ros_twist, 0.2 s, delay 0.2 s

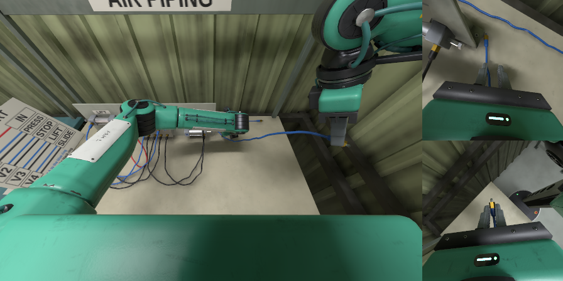R 314 -267 437, -30 -40 -86, -81 58 1, 13. L 630 -88 67, 48 15 -87, 29 -96 0, 24. Base. Head 0 53. Camera 130 -1 669, 60 0 -80, 0 -100 0

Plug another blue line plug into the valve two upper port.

right_twist: {linear: {x: -0.067, y: -0.156, z: 0.017}, angular: {x: 0.00, y: -0.01, z: -0.07}}
right_gripper: {position: 0.000}
left_twist: {linear: {x: -0.001, y: -0.002, z: 0.000}, angular: {x: 0.00, y: 0.00, z: 0.00}}
left_gripper: {position: 0.024}
cmd_vel: {linear: {x: 0.000, y: 0.000}, angular: {z: 0.00}}
head: {pan: 0.00, tilt: 0.00}
